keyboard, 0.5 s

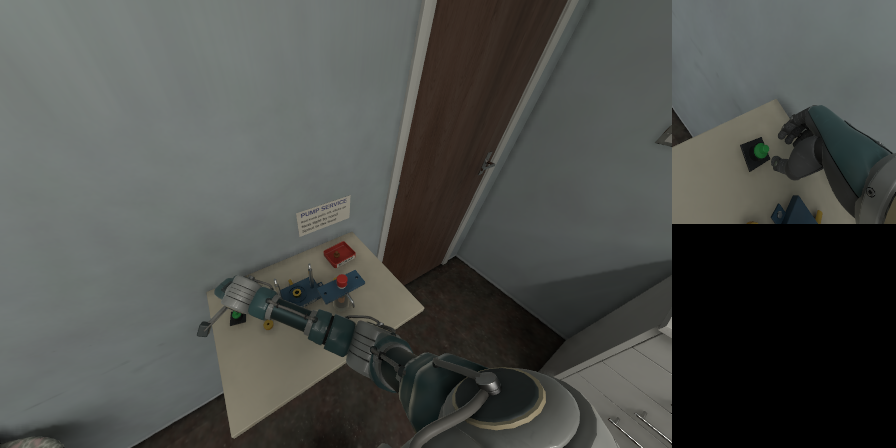R -318 655 370, -2 99 16, -81 -11 58, 28, tips 15 25 124, 21 69 125, 4 68 126, -12 68 122, -28 71 110. Base. Camera 1621, 0 65 76, 100 0 0

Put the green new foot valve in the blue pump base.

> a5 f6 s10
